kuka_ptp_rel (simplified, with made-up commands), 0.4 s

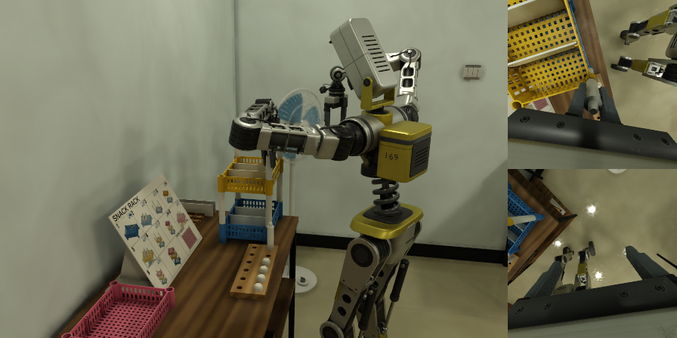R joints -21 133 29 113 -53 76 -143, 376 -278 389, 0 0 -100, 0 -100 0, 110. L joints 109 61 -97 125 -73 85 -25, 346 191 331, 0 -15 -99, -100 -1 0, 22. Torso joints 472. Base. Camera -735 1477 867, 63 -71 -32, -74 -67 -1

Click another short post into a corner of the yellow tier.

R: PTP_REL {A1 0.39, A2 -0.26, A3 -0.10, A4 0.25, A5 -0.05, A6 0.14, A7 0.05}
L: PTP_REL {A1 0.83, A2 -0.40, A3 0.83, A4 -0.41, A5 1.43, A6 1.26, A7 -0.20}
L: GRIP(46.4)
